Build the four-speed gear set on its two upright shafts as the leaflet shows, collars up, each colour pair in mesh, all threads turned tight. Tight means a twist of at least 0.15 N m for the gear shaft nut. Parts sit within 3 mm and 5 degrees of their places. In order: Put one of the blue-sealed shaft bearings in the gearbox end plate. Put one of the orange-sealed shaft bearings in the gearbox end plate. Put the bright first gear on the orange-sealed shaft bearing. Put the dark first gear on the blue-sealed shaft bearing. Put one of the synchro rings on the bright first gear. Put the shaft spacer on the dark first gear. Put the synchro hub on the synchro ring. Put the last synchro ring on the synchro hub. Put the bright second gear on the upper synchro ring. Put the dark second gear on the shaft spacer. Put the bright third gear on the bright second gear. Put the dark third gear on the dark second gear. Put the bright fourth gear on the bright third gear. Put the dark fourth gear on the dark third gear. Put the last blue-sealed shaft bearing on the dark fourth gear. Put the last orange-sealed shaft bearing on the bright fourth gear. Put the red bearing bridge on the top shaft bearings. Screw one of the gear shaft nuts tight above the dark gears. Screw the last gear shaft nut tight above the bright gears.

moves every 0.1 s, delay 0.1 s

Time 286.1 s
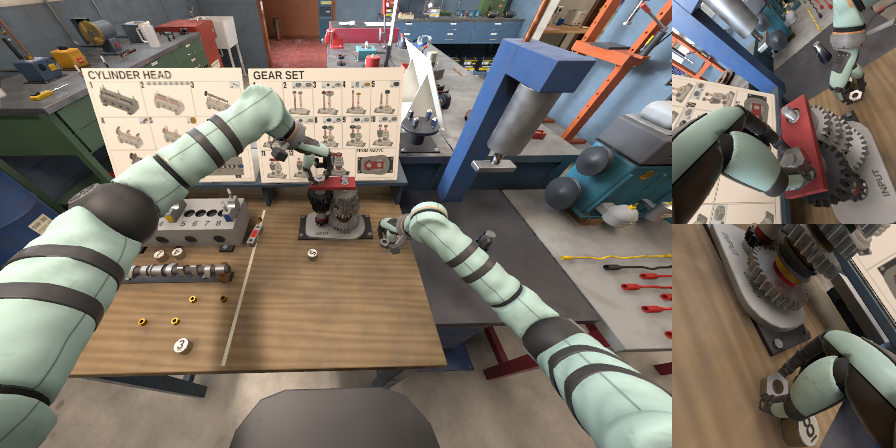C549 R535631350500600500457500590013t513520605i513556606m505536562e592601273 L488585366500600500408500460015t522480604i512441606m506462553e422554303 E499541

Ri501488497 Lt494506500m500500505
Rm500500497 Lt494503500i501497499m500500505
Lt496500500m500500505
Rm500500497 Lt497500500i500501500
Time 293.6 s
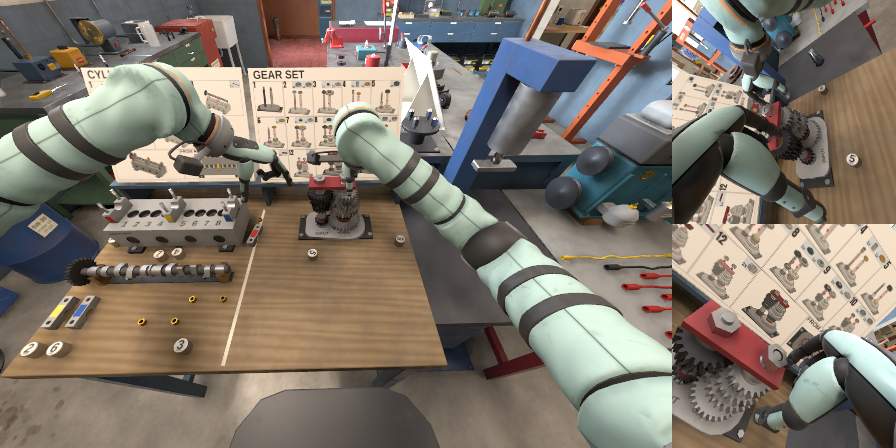C549 R507584357500600501515499599034t512509604i511575605m505537561e563573302 L465569335500600500414500449055t513507604i513415605m506464562e387545284 E499541

R485499493i503492500
R482499499
R484499506
R490500510i502503501
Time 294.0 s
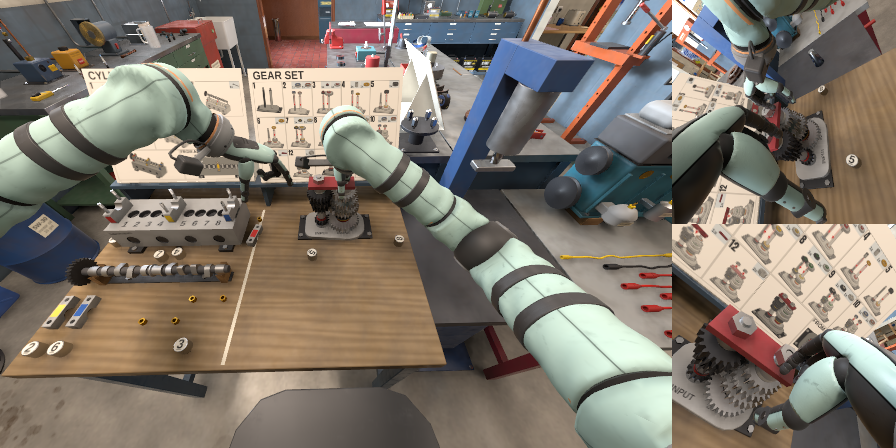C549 R502584356500600501515500599028t512509604i513563604m505537562e558572303 L465569335500600500414500449055t513507604i513415605m506464562e387545285 E499541

R497499513500500500500i501505501
R503498512i500504501
R508498509i498503500
R513498506i498504500
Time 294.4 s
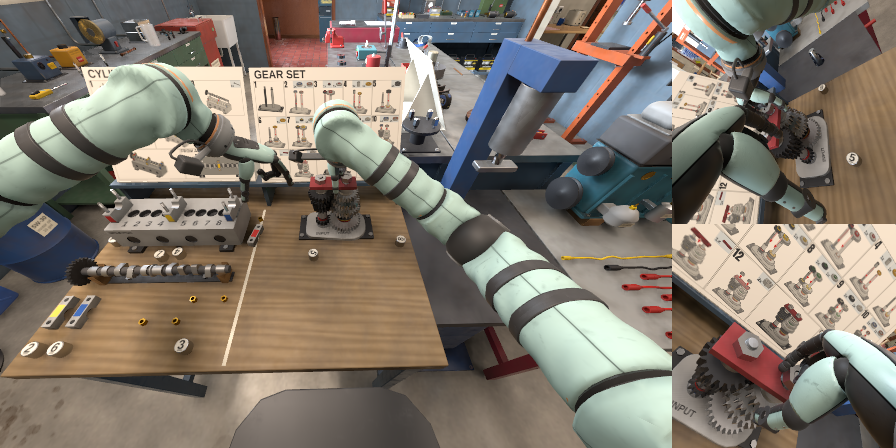C549 R501584361500600500515500599031t512509604i515568606m505537562e557570303 L465569335500600500414500449055t513507604i513415605m506464562e387545284 E499541

R515498503
R516498498i498500500
R515499492i498498500
R511499487i498497500
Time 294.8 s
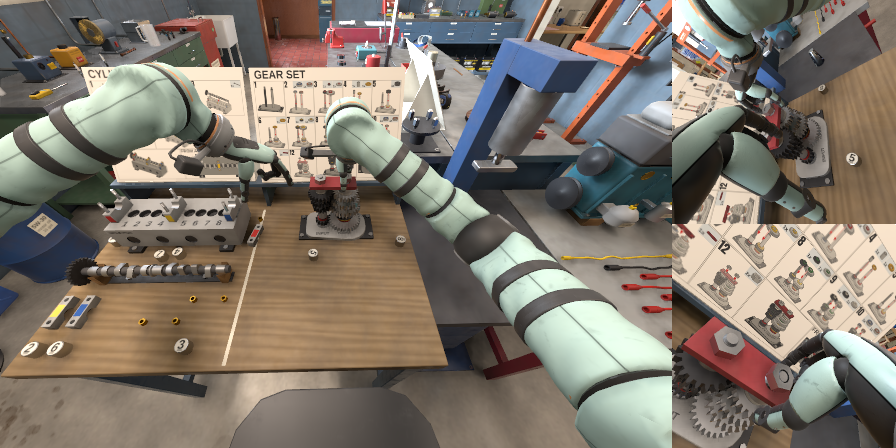C549 R506584362500600500515500599033t512509604i513573605m505537562e562571303 L465569335500600500414500449055t513507604i513415605m506464562e387545284 E499541

R505498485i499495500
R499498485i500495500
R494498486i501496500
R488499490i502495500
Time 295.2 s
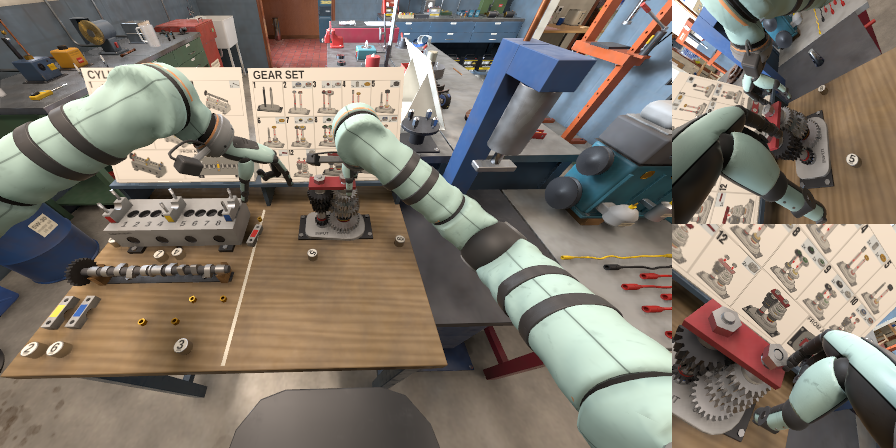C549 R507584357500600501516499599033t512509604i510571605m505537562e563574302 L465569335500600500414500449055t513507604i513415605m506464562e387545284 E499541

R485499494
R484499499i502499500
R486499506i502502500
R491500511i502504500
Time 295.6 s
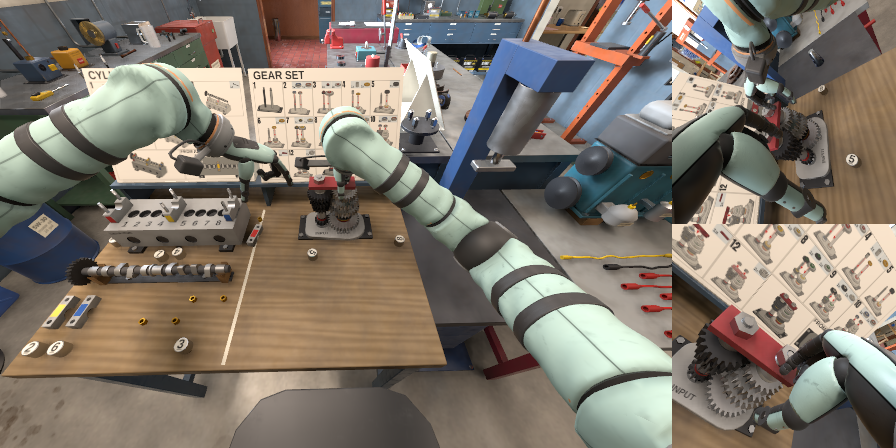C549 R502584356500600500516500599029t512509604i512564605m505537562e558572303 L465569335500600500414500449055t513507604i513415605m506464562e387545284 E499541

R497499513i501506501
R503499512i500508501
R508499511i499508500
R513498508i499506500
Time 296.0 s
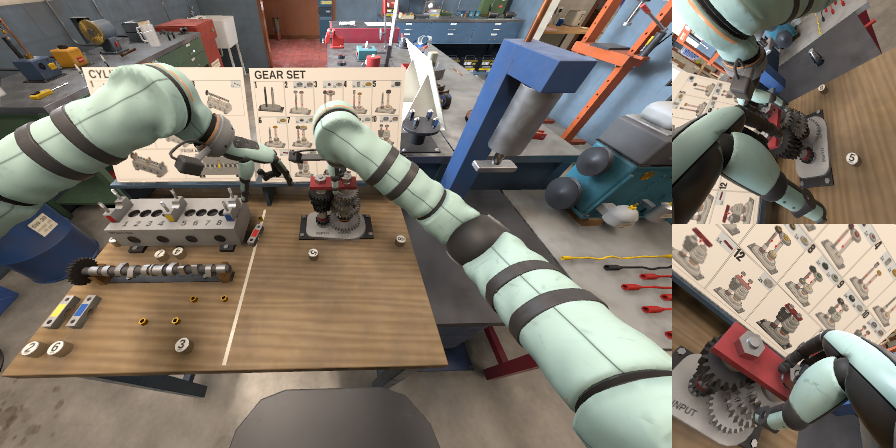C549 R501584361500600500515500599030t513509604i514567606m505537562e557570303 L465569335500600500414500449055t513507604i513415605m506464562e388545284 E499541

R516498503
R516498497i498502500
R514498492
R510498488i499498500
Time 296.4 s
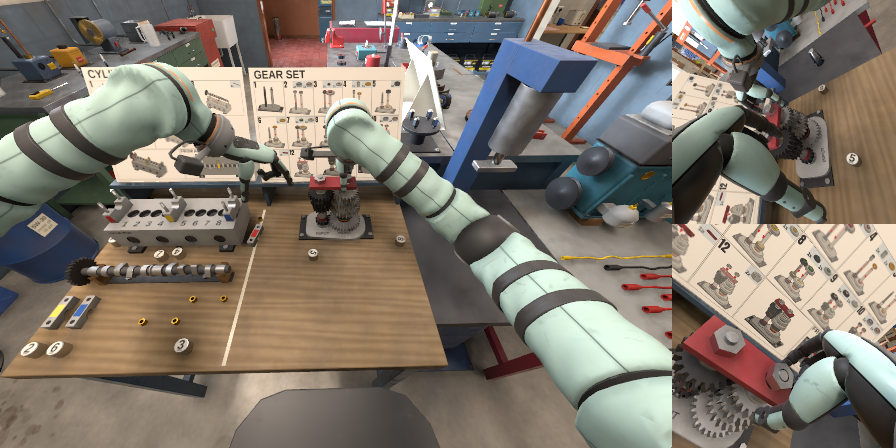C549 R506584362500600500515500599033t512509604i513574606m505537562e562571303 L465569335500600500414500449055t513507604i513415605m506464562e387545284 E499541

R505498486
R499499485i500495500
R494499486i500494500
R489499489i501494500
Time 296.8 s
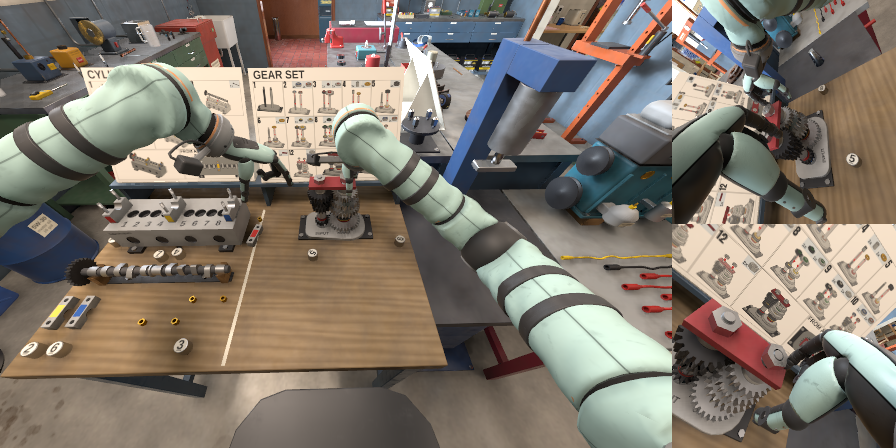C549 R507584357500600501516499599034t512509604i511574605m505537562e563574302 L465569335500600500414500449055t513507604i513415605m506464562e387545284 E499541

R485498493i502494500
R482499499i503496500
R484500506
R489500511i502503500
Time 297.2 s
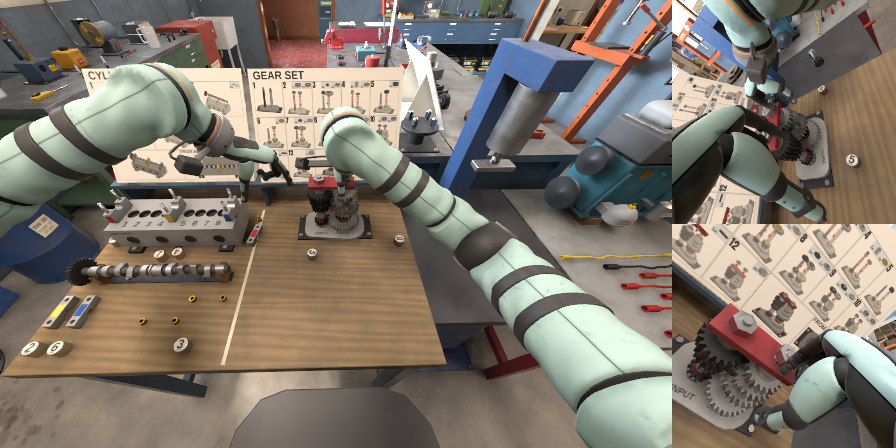C549 R502584356500600501516500599029t512509604i512564605m505537562e558573303 L465569335500600500414500449055t513507604i513415605m506464562e387545285 E499541

R496499513i501505500
R504499513i500507500
R509499510
R512498506i499502501
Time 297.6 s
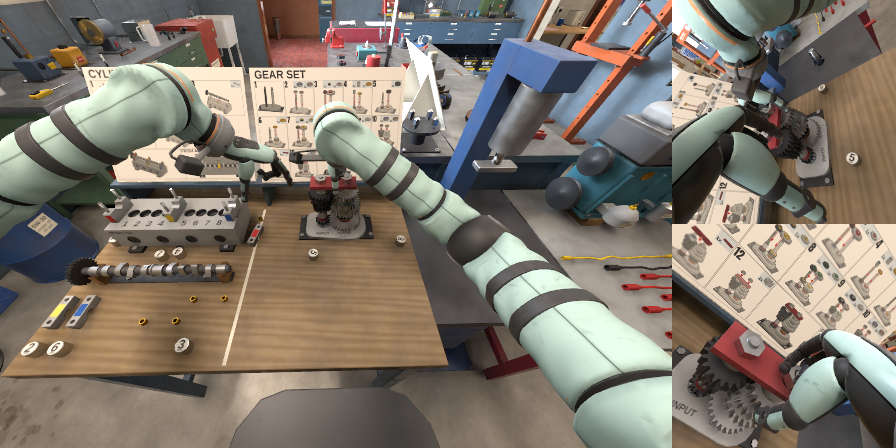C549 R501585361500600500515500599030t513509604i514568605m505537562e557570303 L465569335500600500414500449055t513507604i513415605m506464562e387545284 E499541

R514497503i498502501
R516498498
R515499492i498498500
R511498488
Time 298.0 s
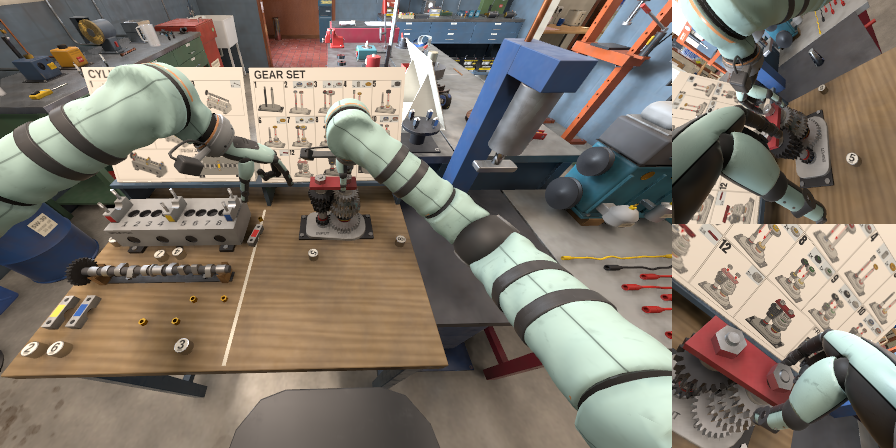C549 R506585362500600500515500599033t512509604i513573606m505537562e562572302 L465569335500600500414500449055t513507604i513415605m506464562e387545284 E499541

R505498485i499495500
R499499484i500494500
R494498486i500493500
R489498489i501493500
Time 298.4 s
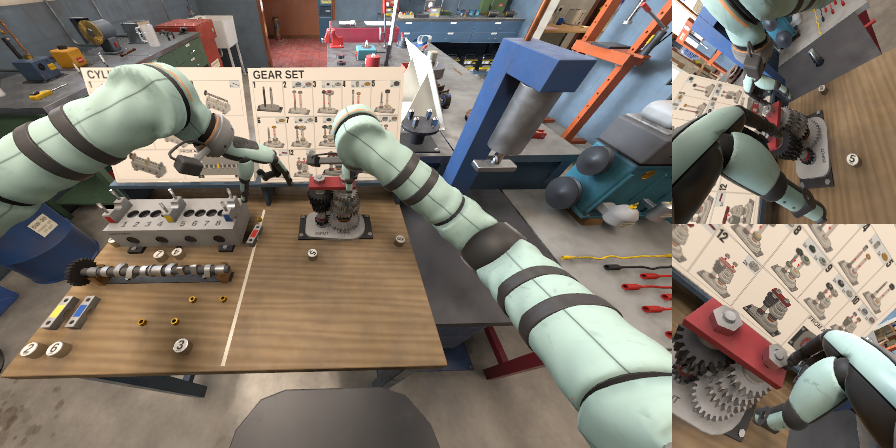C549 R507585357500600501516499599033t512509604i511573605m505537562e563574302 L465569335500600500414500449055t513507604i513415605m506464562e387545284 E499541

R485499493i502494500
R483499500
R486499506i502501500
R491499510i502504500
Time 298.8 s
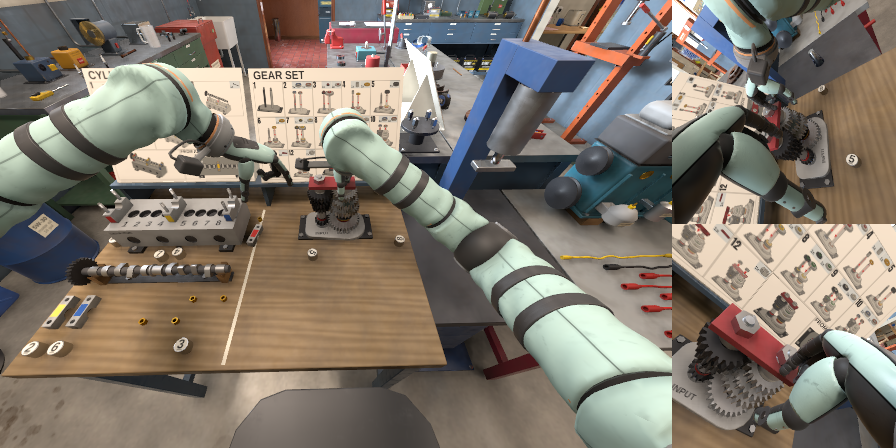C549 R502585356500600500516500599028t512509604i512563605m505537562e558573303 L465569335500600500414500449055t513507604i513415605m506464562e387545284 E499541

R497499513i501506500
R503499513i500508500
R508499510i500506500
R512498506
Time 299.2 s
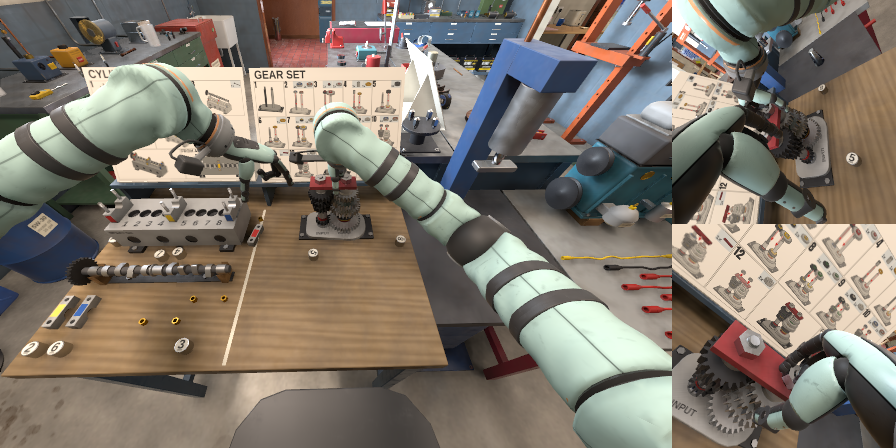C549 R501585361500600500515500599030t513509604i514567605m505537562e557570303 L465569335500600500414500449055t513507604i513415605m506464562e387545284 E499541

R514498503i499504500
R511498501
Ri498500500
Ri498498500
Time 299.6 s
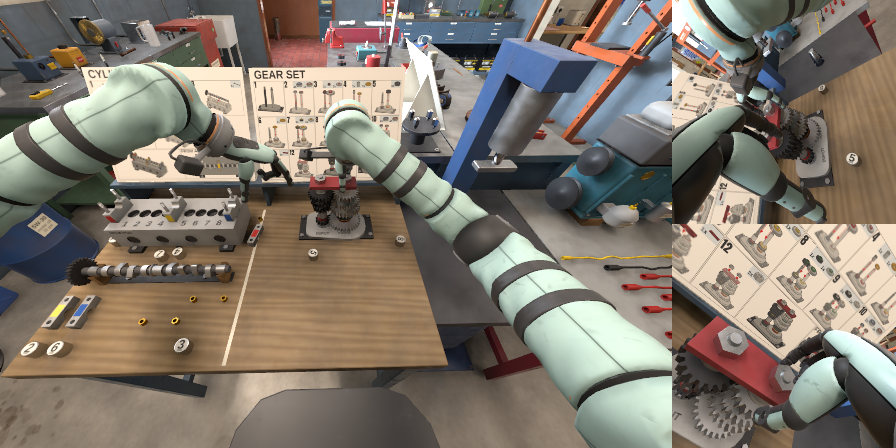C549 R505585363500600500515500599033t512509604i514573605m505537562e560570303 L465569335500600500414500449055t513507604i513415605m506464562e387545284 E499541

hold
Ri499497500
Ri500497500
Ri500496500
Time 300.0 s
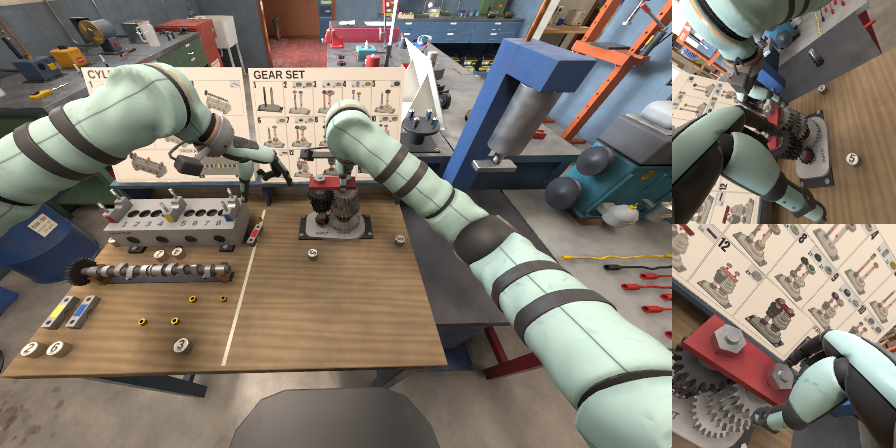C549 R505585363500600500515500599033t512509604i512572605m505537562e560570303 L465569335500600500414500449055t513507604i513415605m506464562e387545284 E499541

hold
Ri501496500
Ri501495500
hold
Ri501495501
R503498496
R508498492i501494500
R510498489
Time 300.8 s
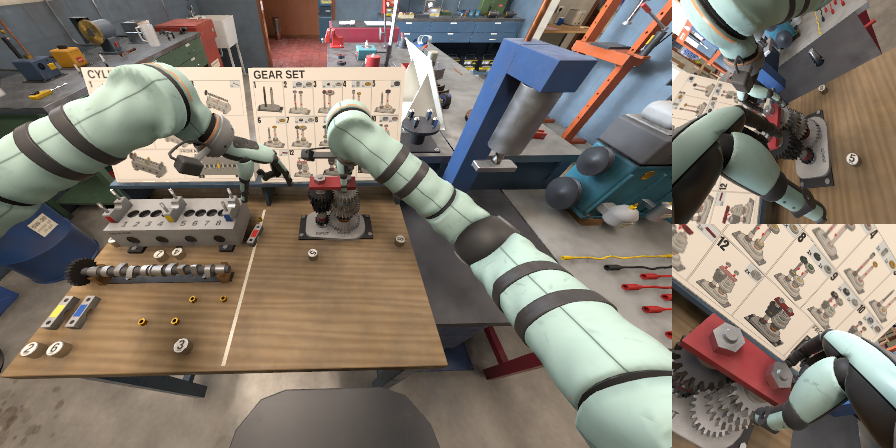C549 R506585362500600500515500599033t512509604i513572606m505537562e561571303 L465569335500600500414500449055t513507604i513415605m506464562e387545283 E499541

R508498486
R502498484i500491500
R496498484i501491500
R490498486
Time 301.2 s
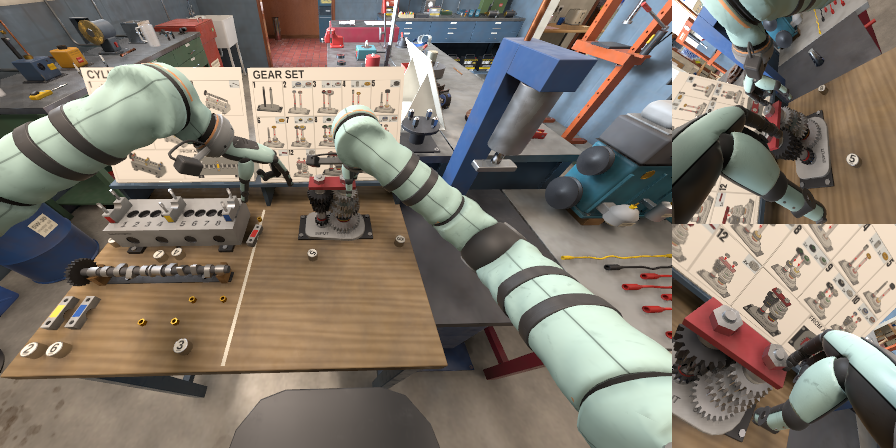C549 R507585357500600501516499599031t512509604i511568605m505537562e563574302 L465569335500600500414500449055t513507604i513415605m506464562e386545284 E499541

R486498491
R485499497i502499500
R487500503i501502500
R490499507i500505500
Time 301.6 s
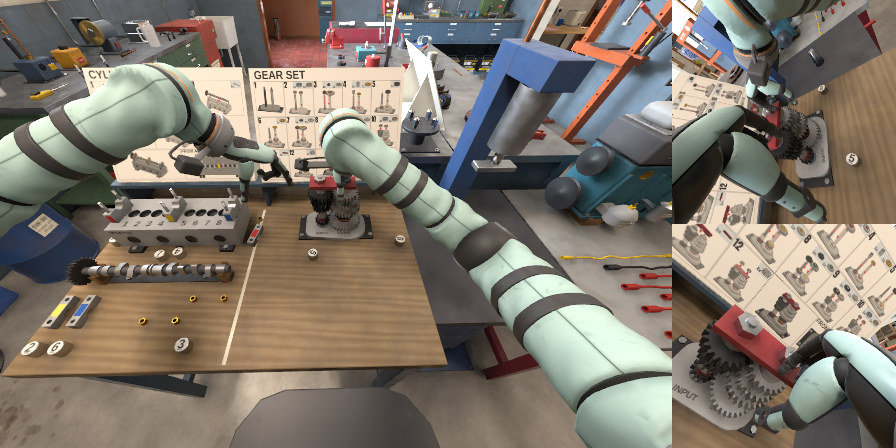C549 R502585356500600500515500599029t512509604i514564605m505537562e559573302 L465569335500600500414500449055t513507604i513415605m506464562e387545284 E499541

R495498510i499506500
R500498512i499507500
R505498512i499504500
R510498509i499504500
